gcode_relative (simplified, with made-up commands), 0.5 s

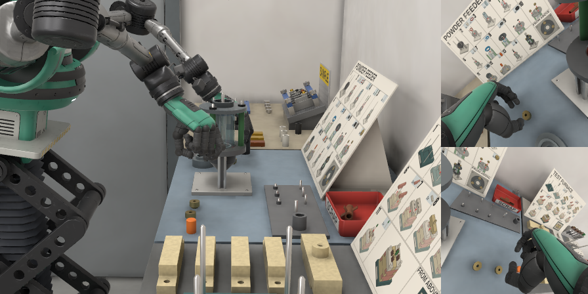R 407 -180 118, -3 -2 -100, 93 -37 -3, 11, tips 17 29 106, 18 65 108, 7 44 74, -10 40 66, -21 39 59. L 487 204 59, 1 1 -100, -100 1 -1, 28, tips 15 -25 124, 24 -68 125, 6 -68 125, -10 -40 66, -21 -39 60. Base. Camera 455 -1383 475, 0 97 -26, 100 0 1

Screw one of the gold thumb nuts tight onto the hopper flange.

T1 G91 G1 X-13.2 Y-15.5 Z-50.5 A0.8 B-0.8 C5.4 S11.3
